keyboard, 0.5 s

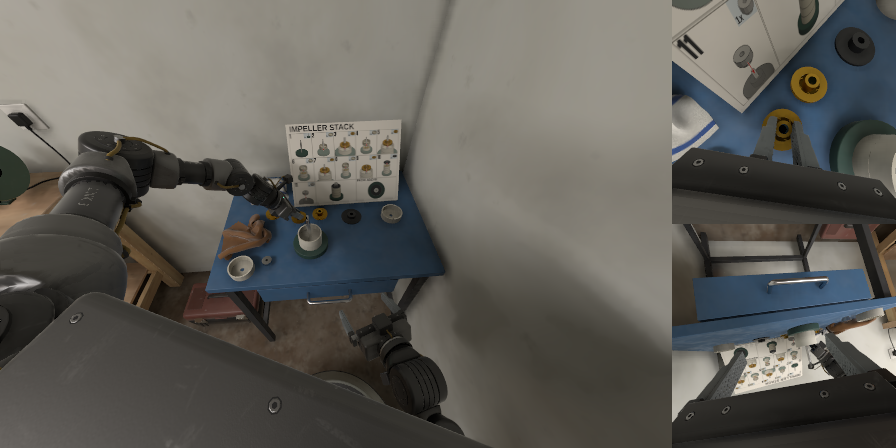R 73 584 210, -34 47 82, -92 0 -38, 110. L -143 630 577, 46 84 29, 54 -1 -84, 21. Base. Head 18 50. Camera 1454, 0 77 64, 100 0 0

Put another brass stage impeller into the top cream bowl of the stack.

L> r5 w1 x6
